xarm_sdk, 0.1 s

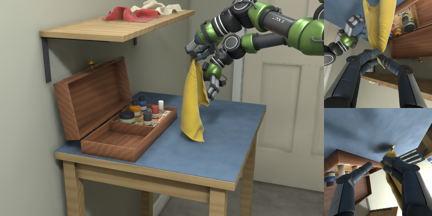R 401 -121 98, 14 72 -68, -87 42 27, 24, tips 0 -21 145, 12 19 146, -12 19 146. L 393 11 286, 50 -55 -67, 74 67 -1, 0, tips 0 7 143, 12 -4 146, -12 -3 144. Base. Camera 92 1270 559, 30 -90 -33, -95 -31 0
right.set_servo_cartesian([401.2, -121.1, 97.9, 158.6, 43.3, -130.9])
right.set_gripper_position(159)
right.move_thumb(0.0, -21.3, 145.3)
right.move_index(11.5, 19.5, 146.1)
right.move_middle(-11.5, 19.4, 146.1)
left.set_servo_cartesian([392.7, 11.1, 286.4, -179.5, 48.1, 132.5])
left.set_gripper_position(0)
left.move_thumb(0.0, 6.8, 143.1)
left.move_index(11.5, -4.2, 146.3)
left.move_middle(-11.5, -2.8, 144.3)
base.move(0.0, 0.0, 0.0)

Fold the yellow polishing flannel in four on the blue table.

right.set_servo_cartesian([402.3, -103.5, 104.5, 158.6, 43.3, -130.8])
right.set_gripper_position(162)
right.move_thumb(0.0, -20.7, 145.4)
right.move_index(11.5, 19.8, 146.2)
right.move_middle(-11.5, 19.8, 146.2)
left.set_servo_cartesian([392.6, 11.4, 286.3, -179.5, 48.1, 132.5])
left.move_thumb(0.0, -16.3, 129.2)
left.move_index(11.5, 17.0, 134.5)
left.move_middle(-11.5, 13.2, 135.9)
